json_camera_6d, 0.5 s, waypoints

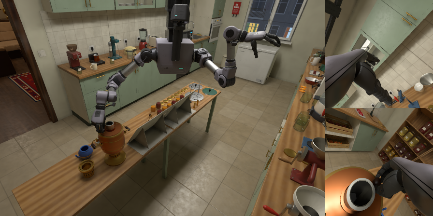R -402 144 1177, -4 83 56, -9 55 -83, 18, tips 15 34 123, 22 69 125, 5 65 124, -12 42 56, -28 40 51. L 578 -319 967, 67 71 23, -58 31 75, 96, tips 15 12 123, 26 -105 124, 5 -106 125, -16 -106 122, -40 -102 103. Base. Camera 1117, 4 -83 -55
{"right": {"position": [-0.402, 0.144, 1.177], "rotation": [0.996, 0.079, -0.051, -0.086, 0.552, -0.829], "gripper": 0.018, "thumb": [0.015, 0.034, 0.123], "index": [0.022, 0.069, 0.125], "middle": [0.005, 0.065, 0.124], "ring": [-0.012, 0.042, 0.056], "little": [-0.028, 0.040, 0.051]}, "left": {"position": [0.578, -0.319, 0.967], "rotation": [-0.462, 0.632, -0.623, -0.585, 0.311, 0.749], "gripper": 0.096, "thumb": [0.015, 0.012, 0.123], "index": [0.026, -0.105, 0.124], "middle": [0.005, -0.106, 0.125], "ring": [-0.016, -0.106, 0.122], "little": [-0.040, -0.102, 0.103]}, "base": [0.000, 0.000, 0.000]}

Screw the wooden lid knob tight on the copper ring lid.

{"right": {"position": [-0.404, 0.145, 1.177], "rotation": [0.867, -0.250, 0.432, 0.497, 0.500, -0.709], "gripper": 0.022, "thumb": [0.014, 0.031, 0.124], "index": [0.023, 0.072, 0.125], "middle": [0.005, 0.068, 0.124], "ring": [-0.012, 0.041, 0.057], "little": [-0.027, 0.039, 0.051]}, "left": {"position": [0.578, -0.319, 0.966], "rotation": [-0.462, 0.631, -0.623, -0.585, 0.311, 0.749], "gripper": 0.096, "thumb": [0.015, 0.012, 0.123], "index": [0.026, -0.105, 0.124], "middle": [0.005, -0.106, 0.125], "ring": [-0.016, -0.106, 0.122], "little": [-0.040, -0.102, 0.103]}, "base": [0.000, 0.000, 0.000]}
